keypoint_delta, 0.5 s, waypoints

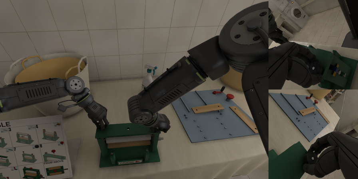R 101 456 291, 0 100 0, 94 0 34, 22, tips 14 21 104, 21 55 105, 6 56 105, -9 35 47, -18 35 43. L -153 456 309, -1 100 1, -90 -1 44, 22, tips 12 -23 104, 20 -58 106, 4 -57 105, -8 -35 47, -18 -35 42. Base. Camera 661, 0 63 77, 100 0 0

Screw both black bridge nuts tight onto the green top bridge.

R499499500513500510488500489t502515496i499493498m500494498r500500500l501499501 L500500500518500497486499500t502490497i498513496m501509497r499499499l500500500 B500500500
